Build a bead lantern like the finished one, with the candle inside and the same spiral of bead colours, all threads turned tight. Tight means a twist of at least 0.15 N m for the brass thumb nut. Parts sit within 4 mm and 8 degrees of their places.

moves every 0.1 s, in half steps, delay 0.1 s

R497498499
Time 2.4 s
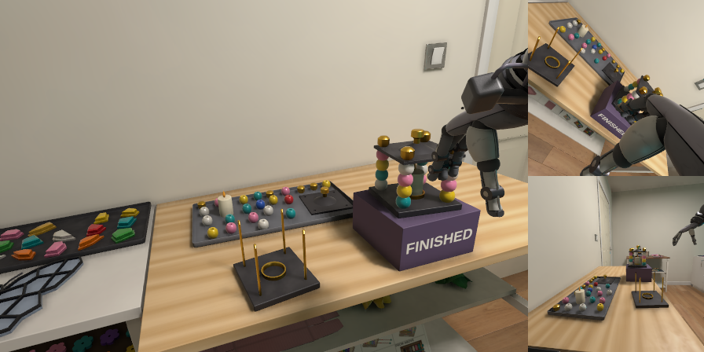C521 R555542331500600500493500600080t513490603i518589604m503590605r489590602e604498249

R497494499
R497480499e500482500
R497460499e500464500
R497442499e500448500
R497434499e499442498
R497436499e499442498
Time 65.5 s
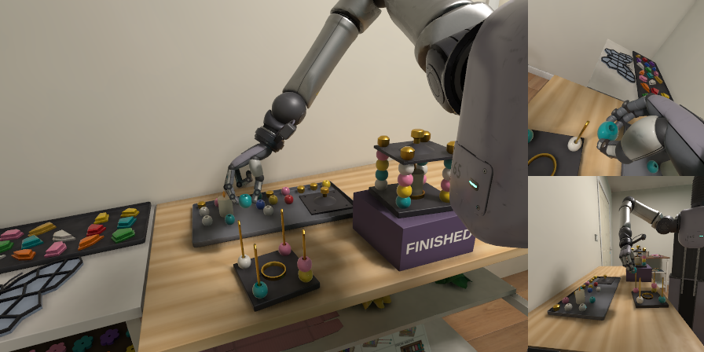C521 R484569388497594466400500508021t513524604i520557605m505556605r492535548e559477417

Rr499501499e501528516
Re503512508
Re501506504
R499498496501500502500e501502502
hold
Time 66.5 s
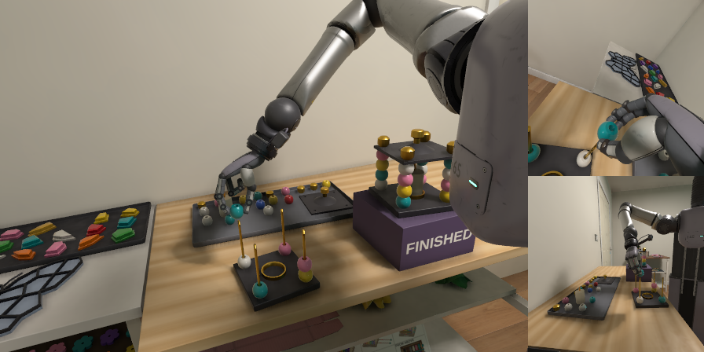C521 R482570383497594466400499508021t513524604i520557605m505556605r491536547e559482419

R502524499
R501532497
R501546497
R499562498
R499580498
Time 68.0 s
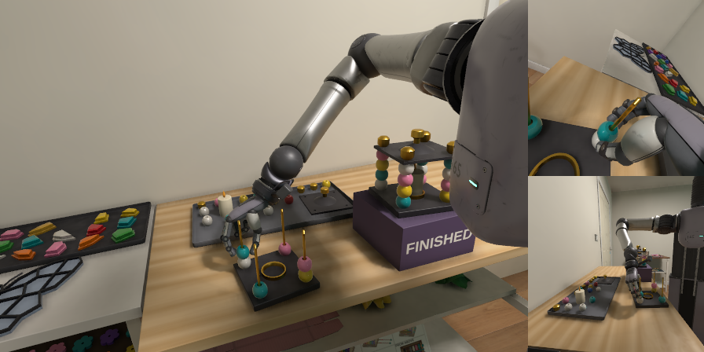C521 R482594384497594466400499508028t512520604i520561605m505560605r491536547e557506425

Rr501498506
Rr500499505
R501498497
Rr500500502
R501498497
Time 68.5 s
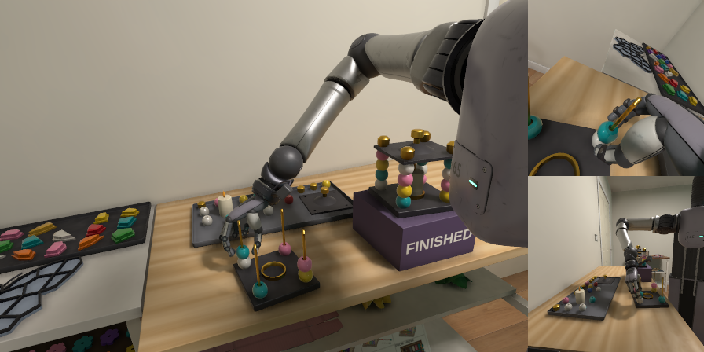C521 R482594384497594466400499508034t512516604i520563605m505563605r492534555e557506425

R501498497
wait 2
R499474498
R499448498
R499418496e517436494
R498404501e514414485
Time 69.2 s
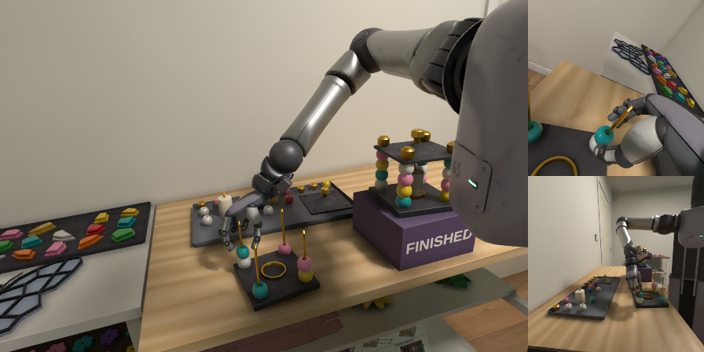C521 R482587383497594466400499508034t512516604i520563605m505563605r492534555e559501425

R490406520e496388470
R476420548499502498500e467370450
R459446581500508500500e439380436
R444472605500514500500e419410434
R437494616501516502500e411450441
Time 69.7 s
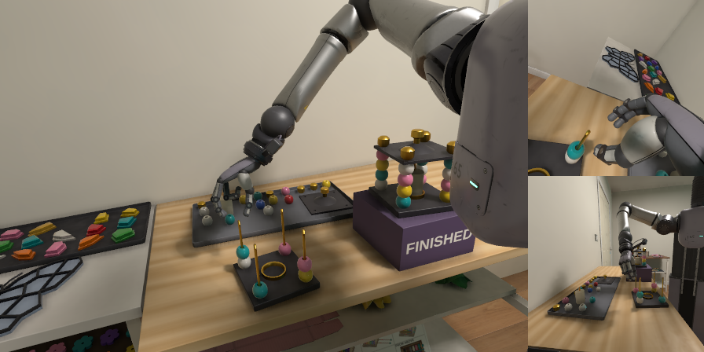C521 R478573392496594466401500510034t512516604i520563605m505563605r492534555e555482419

R438508618500518500500
R439518615500520500500
R439524615500520500500
R440532612502520499500
R442540612502520499500
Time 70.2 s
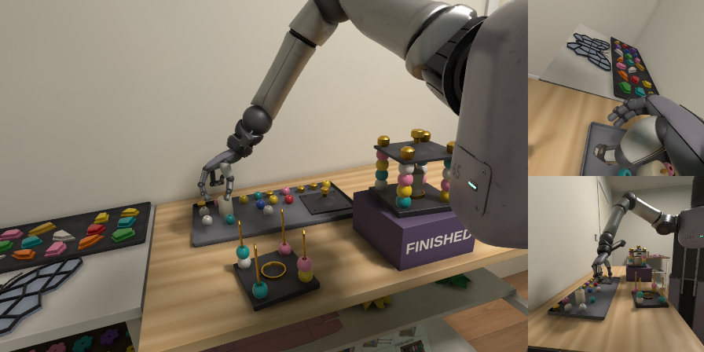C521 R464577419492594466403500525034t512516604i520563605m505563605r492534555e534481409

R445552607502518499500
R450564597501516502500
R461568572
R476564548
R489544525
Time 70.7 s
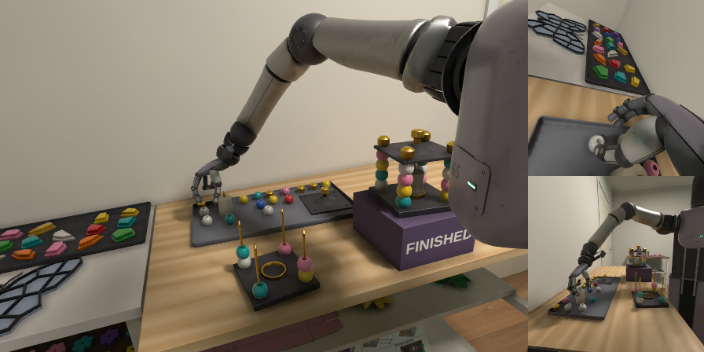C521 R454589437489594467406500533034t512516604i520563605m505563605r492534555e523500408

hold
hold
hold
hold
R499514492502502499500
R497526484
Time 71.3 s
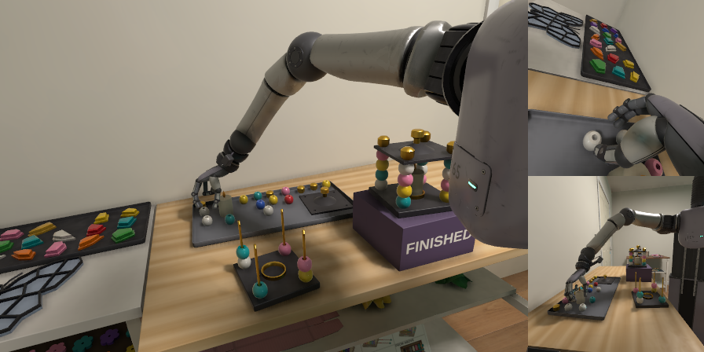C521 R454592438488594468406500534034t512516604i520563605m505563605r492534555e523504408

R496538482
R497540484
R499538492
R501530496t501504500i500496500m500496500e492530494
R501520497t501505500m500495500
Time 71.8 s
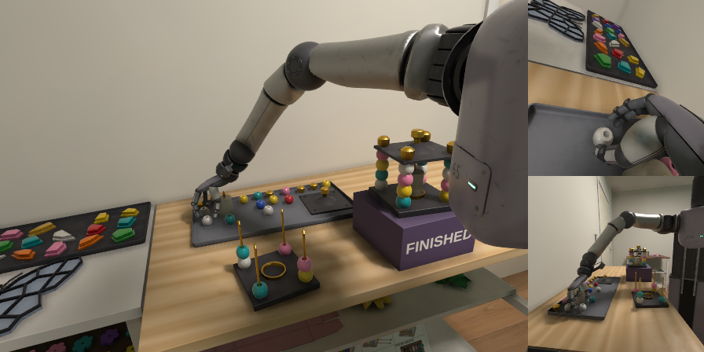C521 R453599436488594468406500535034t512516604i520563605m505563605r492534555e522509408

Ri500496500m500495500
Rt500504500i500496500m500495500
R501494497t500504500i500496500m500495500
R503468497t500499500i500496500m500499500
R504440494t500505499i499499500m500498499
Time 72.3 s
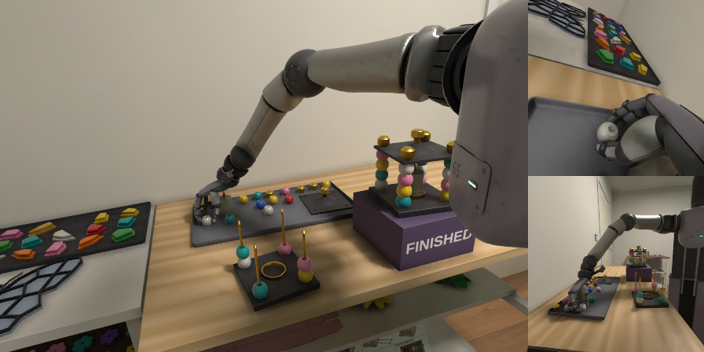C521 R453602436488594468406500535023t513521605i520557605m505557606r492534555e521510407

R516406484500494500500t501511497i499498499m500496498r500500498
R532388470500486500500t501514497i499497499
R556386454500476500500t501509498i500497499r500500497
R574396438500468500500t500509498i500496499m499495498e559380501
R589412424500462500500t500510497i499495499m499494498r500500498e565390498
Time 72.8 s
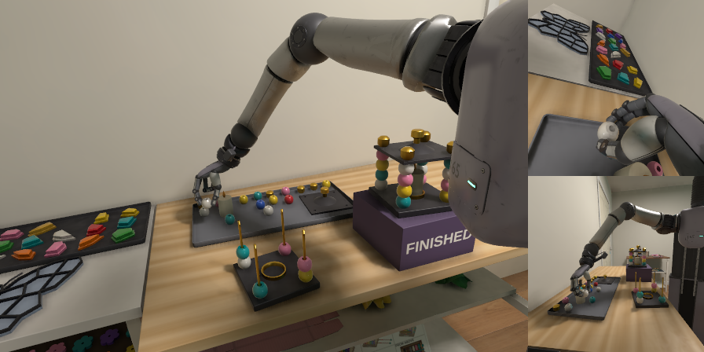C521 R458583431491594468404500527022t513523604i520557605m506557605r492534552e529488409

R596426415499458498500t500512497i499494499m500493498r500500498
R603442411499456498500r500500498
R606454408499456498500t501513496i499493498m500492497r500500498
R608466405497456499500r500500498
R609474403498458501500
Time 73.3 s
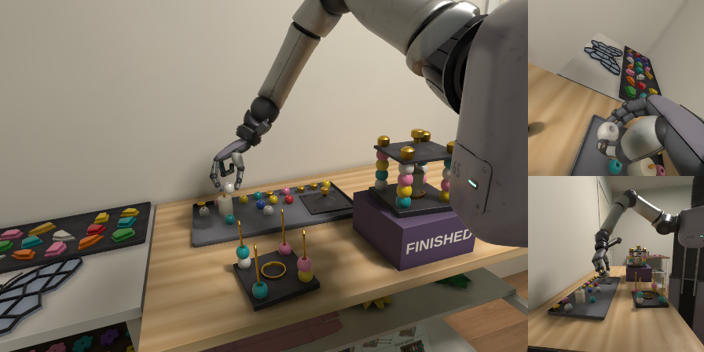C521 R478570414500594467400500499021t513523604i520556605m505557605r492534550e543471408

R611484402499462498500e561456488
R607492403499466498500m500493498r500501499e558464489
R594504416499476498500e549478496
R574512436e544492506
R546514460e528500510
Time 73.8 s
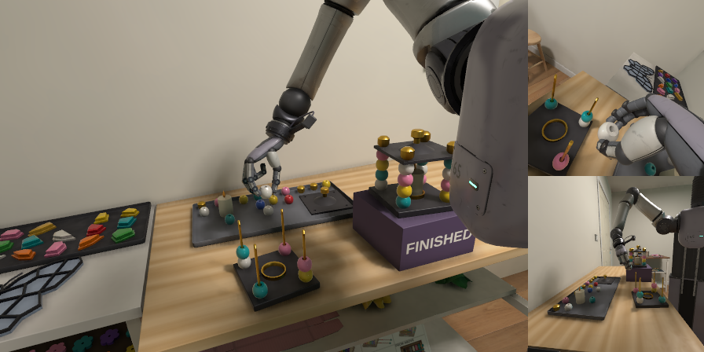C521 R499568396508594467403500476021t513523604i520556605m505556605r492535548e555465407

R523508480r500501499e515502506
Re503500501
hold
hold
hold
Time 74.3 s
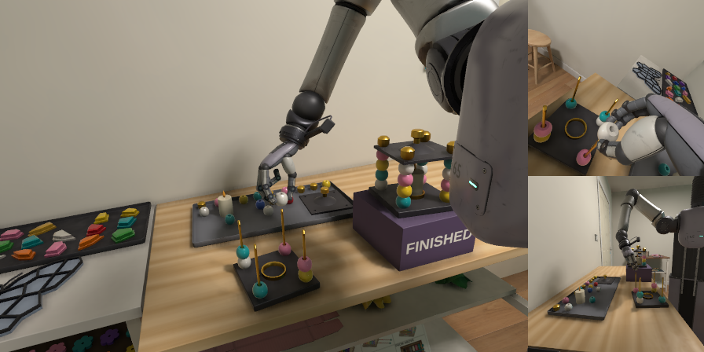C521 R503569392509594467403500475021t513523604i520556605m505556605r492536547e557465408

R499508498
R501516496
R501524496
R501530496
R499544498
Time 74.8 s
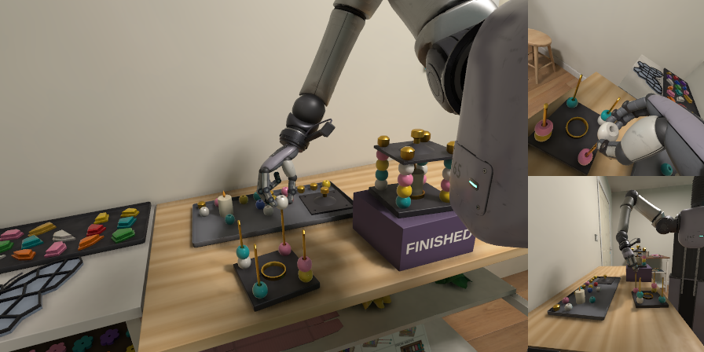C521 R504572392509594467403500474021t513523604i520556605m505556605r492536547e557468410

R499562498
R499580498
R501592497
R501584497
R502566499t500510498i500495499m500494498
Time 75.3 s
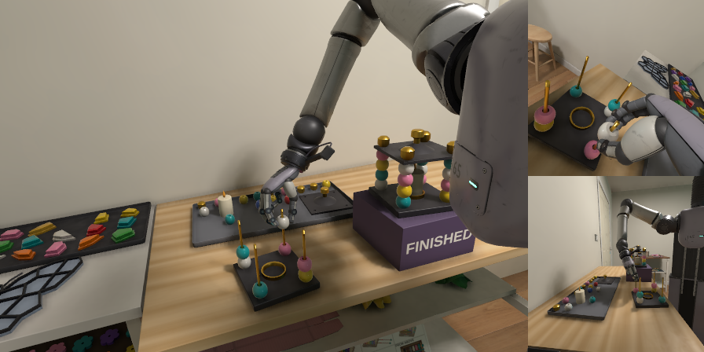C521 R503586392509594467403500474021t513523604i520556605m505556605r492536547e557483420

R499540498t500503500i500498500m500498500
R499520498t500499500i500501500m500501500
Rt500498500i500502500m500502500
Rt500497500i500504500m500504500
Rt500496500i500505500m500504500
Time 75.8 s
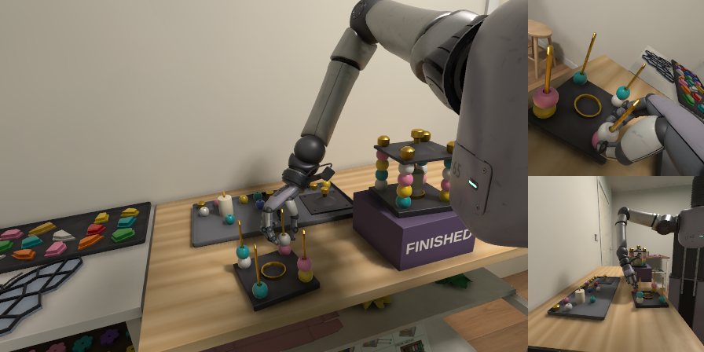C521 R503594392509594467403500475025t512520604i520558605m505558605r492536547e557489422

Rt500496500m500504500r500499504
Rm500503500r500498505
Ri500501500r500499506
R501486497i500501500r500499505e496484493
R501462497e497460484
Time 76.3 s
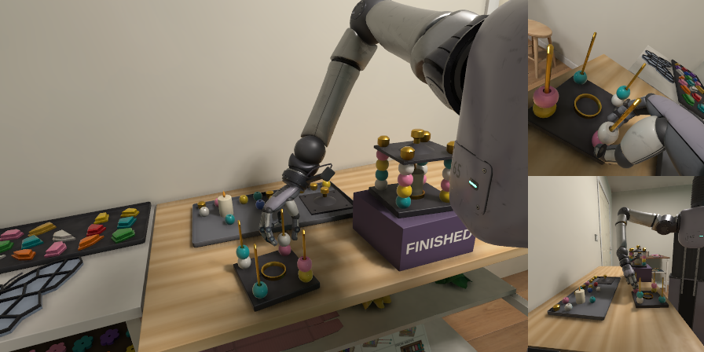C521 R503594392509594467403500475034t512516604i520562605m505563605r492534552e557489422

R499432498r500500502e496430470
R499406498e499404454
R500398513e498398442
R499406542500504500500e493410439
R498432577500510500500e493438454
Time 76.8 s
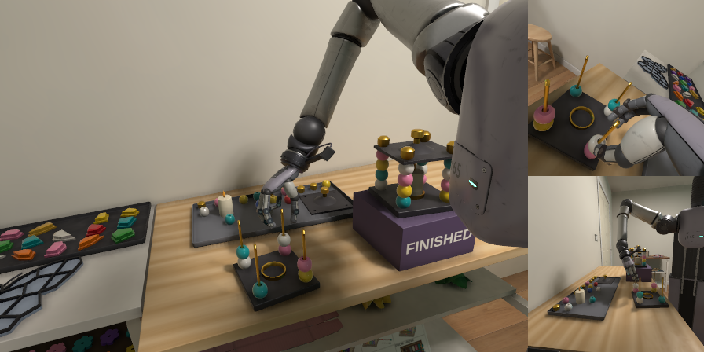C521 R503579393508594467403500475034t512516604i520563605m505563605r492534555e557472413

R495460607500522500500e495474478
R495486624500532500500e501502502
R497500630500542500500e505518515
R498510627500546500500
R498514623502548499500
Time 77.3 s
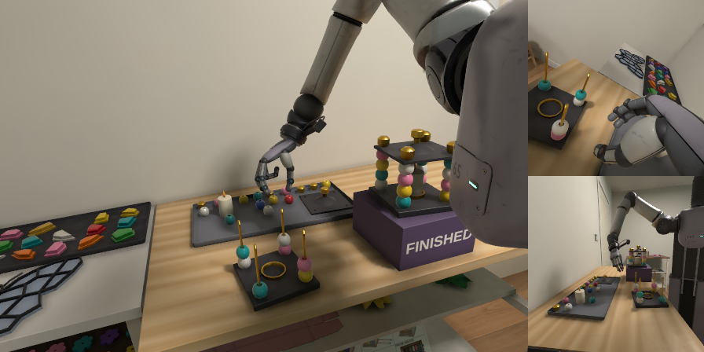C521 R502572413503594466400500490034t512516604i520563605m505563605r492534555e556469411

R497518619502548499500
R496522615502548499500
R498528614500548500500
R497534617501548502500
R497544619503546501500e491564530
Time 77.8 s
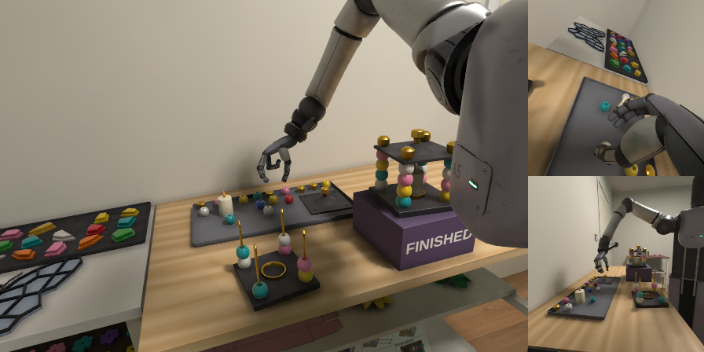C521 R501577440491594467404500527034t512516604i520563605m505563605r492534555e558479418

R497556617502544499500e487578532
R497564600502534499500e482584529
R499568572
R499556542
R500534519
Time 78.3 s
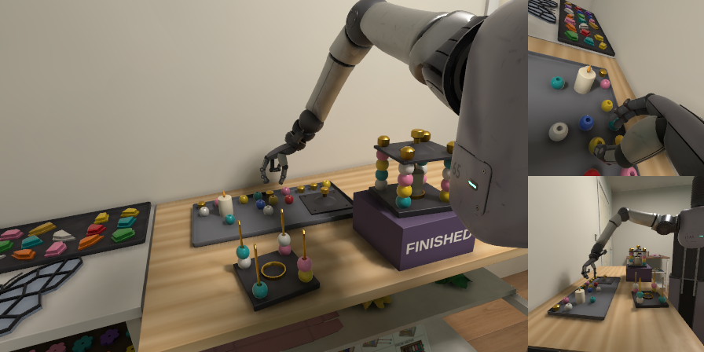C521 R501589461483594470413500549034t512516604i520563605m505563605r492534555e555494423

hold
hold
hold
R501498497
R501500496
R497512491
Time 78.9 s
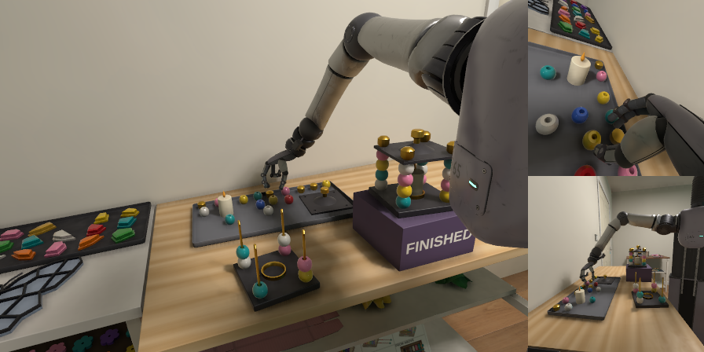C521 R501592463483594471413500550034t512516604i520563605m505563605r492534555e555496423

R492526484500502500500
R492538484
R496540487
R497536492
R501530496t500504500i500496500m500495500
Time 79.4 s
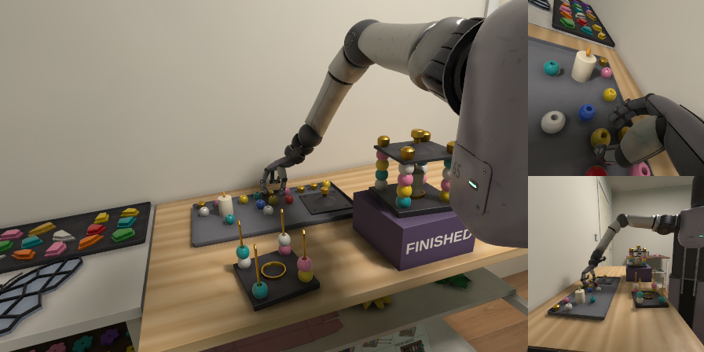C521 R499598460483594471414500550034t512516604i520563605m505563605r492534555e555501424

R501520497t500505500i500495500
R501510497m500495500
Rt500504500i500495500m500494500
R499494496t500504500i500495500
R499470496t500501500i500499500m500499500
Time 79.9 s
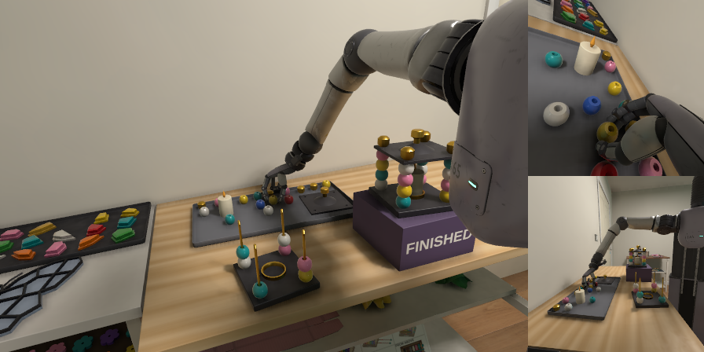C521 R500602460483594471414500550024t512520605i520557605m505557606r492534555e555504425

R499450496t501506498i499499499m500498498
R501452496t501512497i499497499m500496498r500500497
Rt501514496i499494498m500494497
R501486497
R499496498498500501500i499492498m500493498r500500498
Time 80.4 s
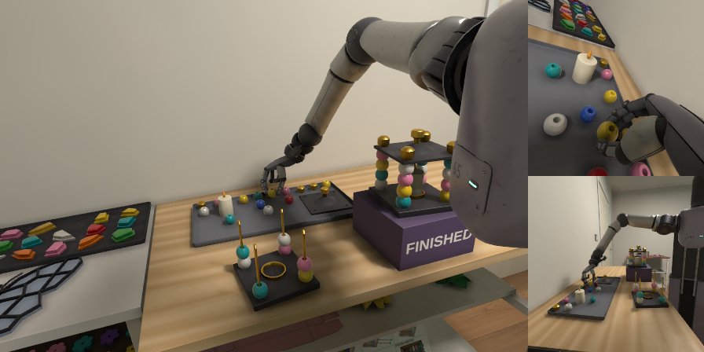C521 R499595460483594471414500550021t513523604i520557605m505556605r492534553e556498424

Rr500500498
R499498498t501513497r500500498
hold
R500476487500498500500r500500498
R498440467500494500500
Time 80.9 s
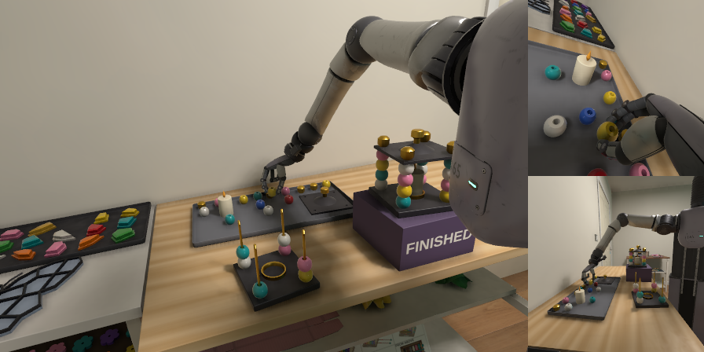C521 R499595460482594470414500550021t513522604i520557605m506556605r492534550e556498424

R493410441502488499500e506406473
R493400416502482499500r500501498e507394464
R493410397500476500500e506402460
R493424382500470500500
R490438375500466500500
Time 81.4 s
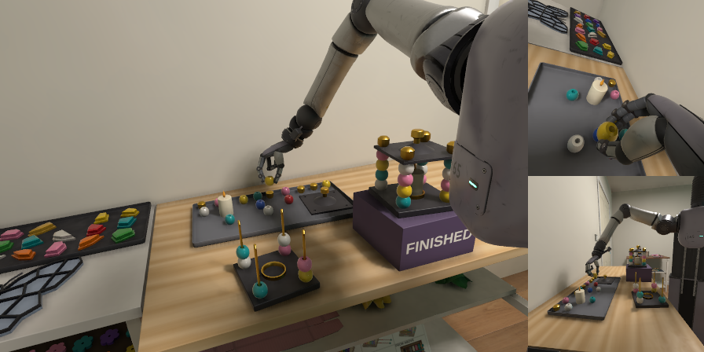C521 R498579446486594469409499541021t513522604i520557605m506556605r492535547e558479418

R488448369500462500500i499494499r500501500
R487456365497462499500
R486464361497460499500
R485470360499460498500e490462470
R487476359500460500500e489470472
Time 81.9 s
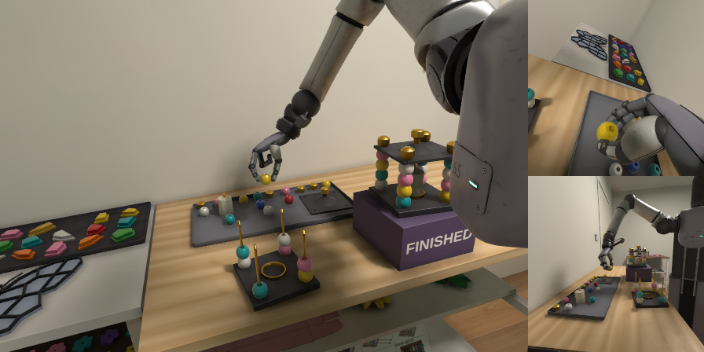C521 R495569419494594466401500516021t513523604i520557605m506556605r492536547e559468411

R487480359500460500500
R487484359498462501500
R486488357498464501500
R486494357498466501500
R486500357500470500500
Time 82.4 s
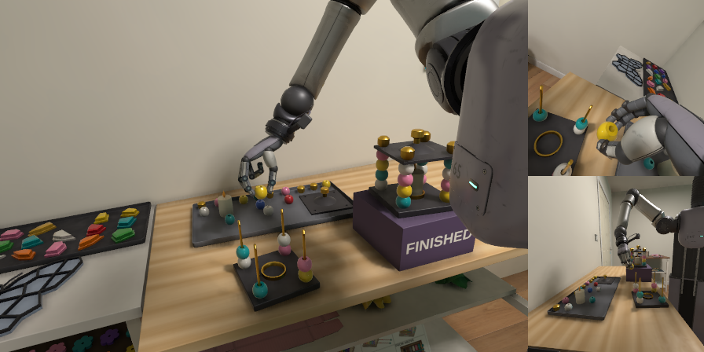C521 R493566390504594466401500489021t513523604i520557605m506556605r492536547e556465407

R487506359500474500500
R489514371500482500500
R493520395
R496520430
R498512463
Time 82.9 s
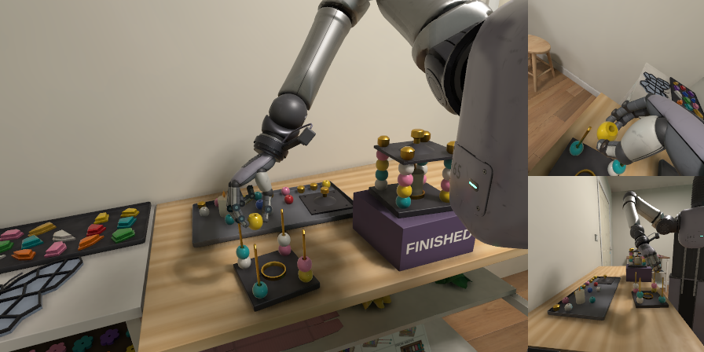C521 R490568365509594467403500474021t513523604i520557605m506556605r492536547e551475414

R499506484
hold
hold
hold
R498506501
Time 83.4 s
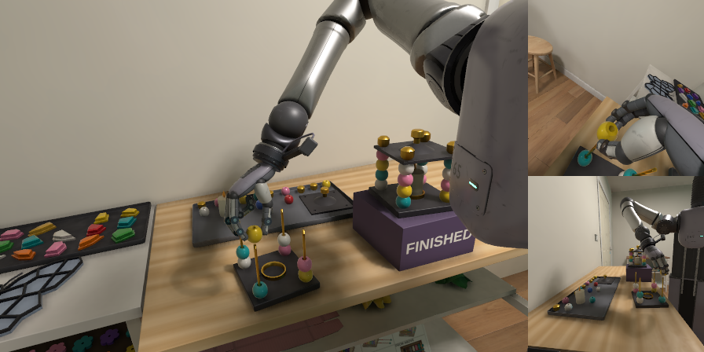C521 R490570362509594467403500474021t513523604i520557605m506556605r492536547e551478415

R498514501
R497522499e500538519
R499532498
R499546498
R499562498
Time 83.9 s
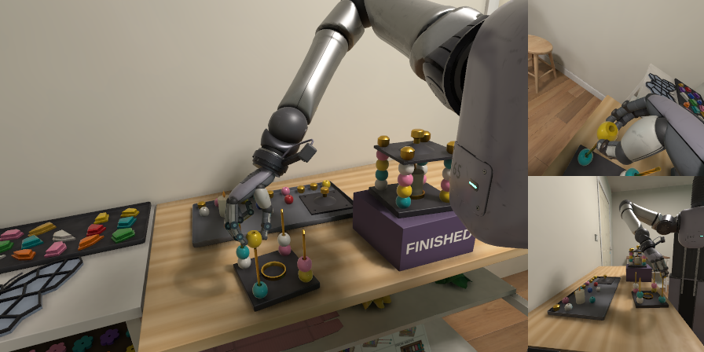C521 R490574362509594467403500474021t512523604i520557605m506556605r492536547e551485419

R499580498
R499590498
R502582499
R502564499t501510498i500495499m499495499
R502540499t500503499i500498499m500498499
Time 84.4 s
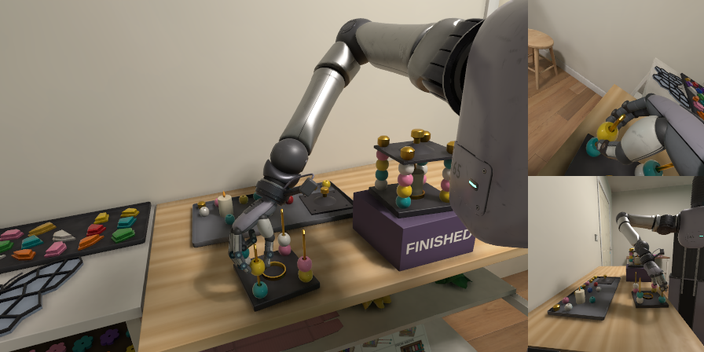C521 R490589362509594467403500474021t512522604i520557605m506556605r492536547e550503423

R501520497t500499500i500501500m500501500
R499508498t500498500i499502500m501502500
Rt500497500i499504500m500504500
Rt500496500i500504500m500504500
Rt500495500i500504500m500505500r500499504
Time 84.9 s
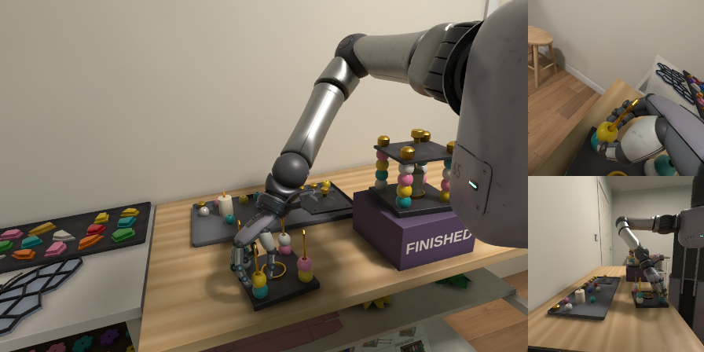C521 R490593362508594467403500475027t512519604i519560605m506559605r492536547e550506423

Rr500498505
Rr500498505
R501484497r500499504
R501460497t501500500r500500503
R501430497
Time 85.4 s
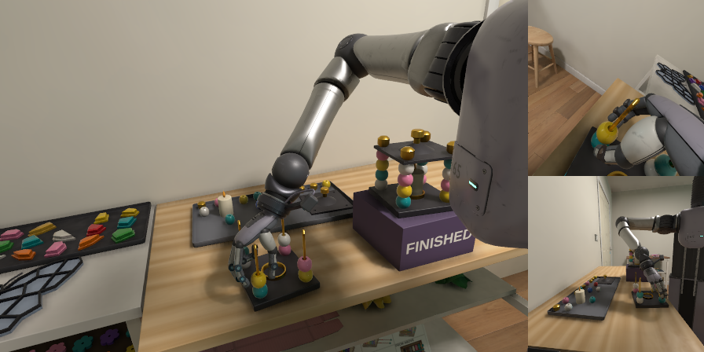C521 R490592362509594467403500475035t512515604i520563605m506563606r492534553e550504423

R499404498
R496396512t500492500i500508500m500508500r500500501
R487404542502502499500i500509500m500509500
R476426582504512501500
R466450613509524501500
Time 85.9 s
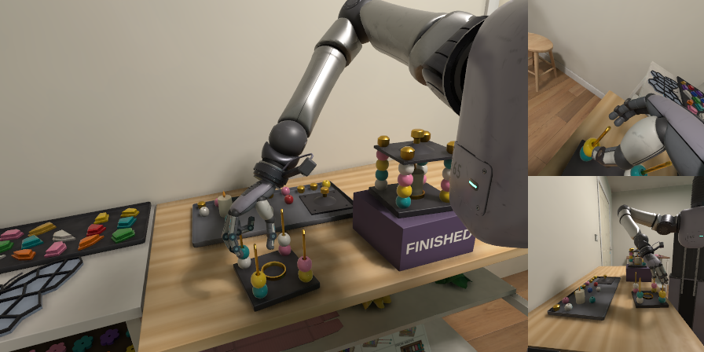C521 R489575365509594467403500475048t512509604i520570605m506570606r492534555e550479416

R463470624511536503500
R465484623515542501500
R467494616515546501500
R468498607517546501500e532524525
R470500600516548499500e533536531
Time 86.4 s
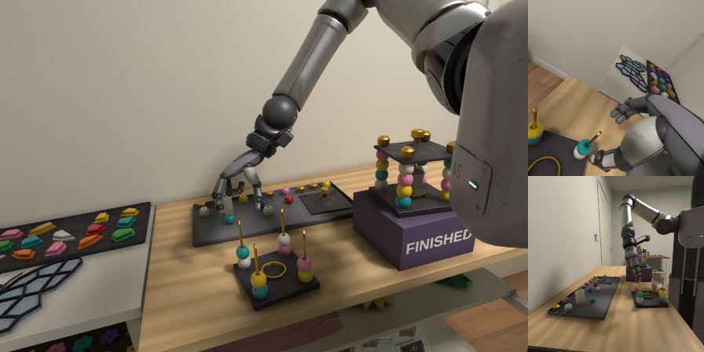C521 R482570390500596474400500500051t512508604i520572605m506572605r492534555e555474414

R471504598518548496500
R473506595516548497500
R471506596516546497500
R471508596515546495500
R469510599517546494500e472520503
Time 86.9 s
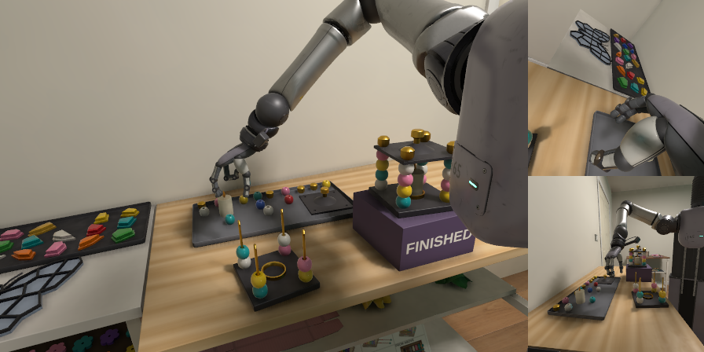C521 R475571411495599485406500533051t512507604i520572605m506572605r492534555e557481418

R469514603516548492500e460518499
R466516608516548492500e447518492
R464522615514546491500e434518486
R461532618512542492500e425528483
R464540609508532493500t500506500i500495500m500495500
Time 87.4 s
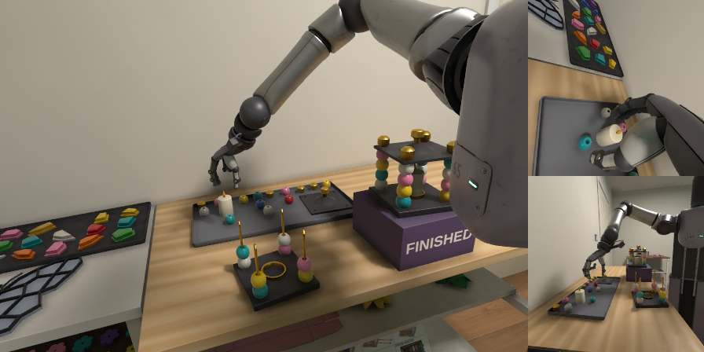C521 R469575433498600497422500562051t512507604i520572605m506572605r492534555e545484417

R471546585
R483540556i500495500m500495500
R492526528503502501500t500504500i500495500m500495500
Ri500498500m500498500
Rt500508499i500496500m499496499r500500498
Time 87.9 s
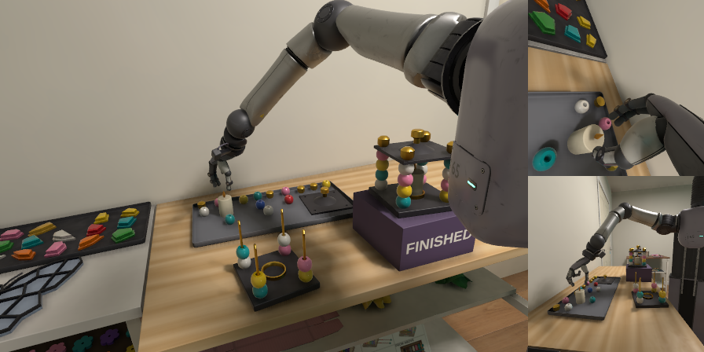C521 R464583448500600500429501571039t513514604i520565605m506565606r492534555e537491415

Rt500501500i500499500m500498500r499500500
Rt500506499i500496499m500495499r500500499
R499500498t500493500i500504500m500505500r500500501
R501514497t500489500i500509500m500510500
R501530497
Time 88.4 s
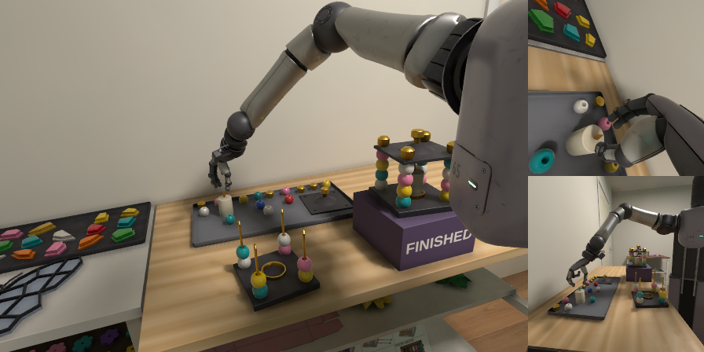C521 R464583448500600500429500571035t513516604i520564605m505564605r492534555e537492415

R502544499
R500548500
R502542499
R501532497t500507500i500496500m500496500
R501520496i500490500m500489500
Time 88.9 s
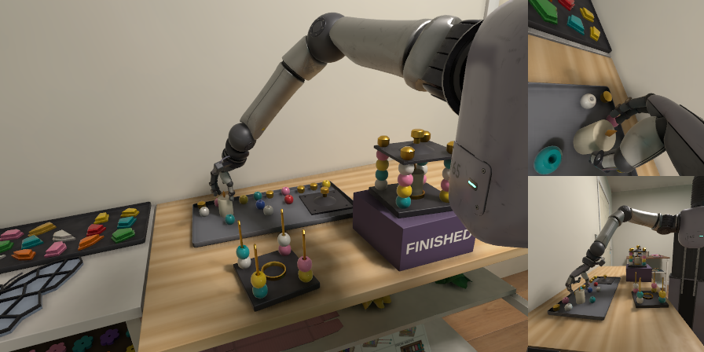C521 R464592448500600500429500571052t513507604i520571605m505572605r492534555e534497415

Ri500495500
Rt500505500i500495500m500495500
Ri500497500m500498500
Rt500502500i500498500
R502500499t500506500i500497500m500496499r500500498
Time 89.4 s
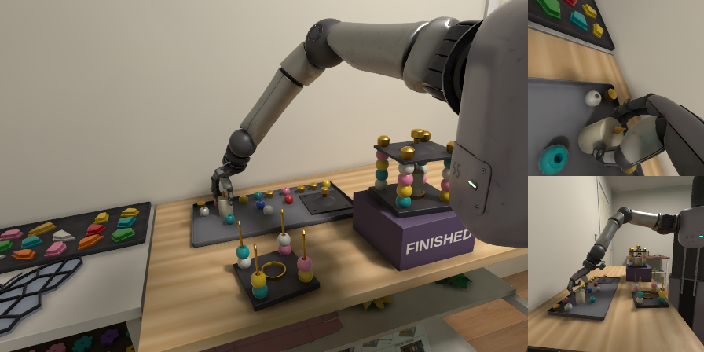C521 R464594448500600500429500570036t513514604i520563605m505563605r492534555e533498415

R502498499t501509499i500496499m500494498
R502494499r500500497
R501470497t501511498i500494499m500493498
R502440493t500511498r500500498
R510408478500506500500r500500498
R519388456500510500500t500512498r500500498
